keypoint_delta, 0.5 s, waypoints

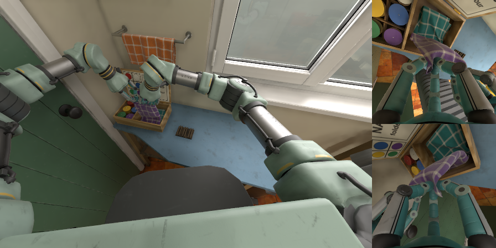R -191 420 471, -38 86 33, 13 40 -91, 1, tips 0 -9 145, 9 5 145, -6 2 145. L -262 421 494, 35 93 11, 68 -33 66, 0, tips 0 6 148, 8 -6 149, -7 -1 147. Base. Head -6 52. Camera 623, 0 79 62, 100 0 0

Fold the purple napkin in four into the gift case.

R511551540503493514506499508t500514492i482490488m516492489 L509550533511487534489504509t500481489i474517481m522510484 B500500500
